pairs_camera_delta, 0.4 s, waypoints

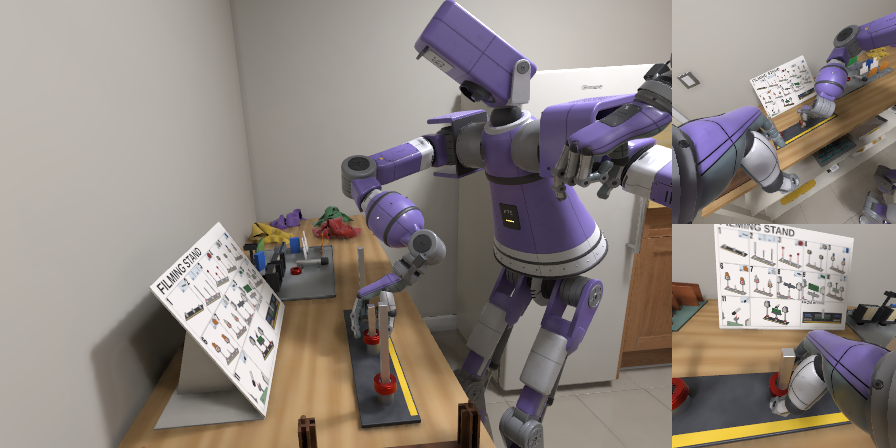R 75 236 786, -11 98 -17, -93 -4 36, 28, tips 14 17 124, 15 77 126, 7 43 72, -10 40 64. L 388 -51 574, 8 87 49, 100 -5 -7, 29, tips 15 -16 124, 15 -78 125, 7 -43 74, -10 -40 66. Base. Camera 1283, -6 -97 -25

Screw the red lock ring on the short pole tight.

R: position x=+0 y=-1 z=+0 rotation rx=-1.6 ry=-17.9 rz=-5.3 grip=-21 thumb thumb_x=+3 thumb_y=+24 thumb_z=-5 index index_x=+3 index_y=-24 index_z=-6 middle middle_x=+0 middle_y=+0 middle_z=-2 ring ring_x=+0 ring_y=+0 ring_z=-2 | L: position x=+0 y=+0 z=+0 rotation rx=-0.1 ry=+0.0 rz=+0.0 thumb thumb_x=-1 thumb_y=+1 thumb_z=+0 index index_x=+0 index_y=+0 index_z=+0 middle middle_x=+0 middle_y=+0 middle_z=+0 ring ring_x=+0 ring_y=+0 ring_z=-1 | base forward=+0 left=+0 turn_left=+0.0
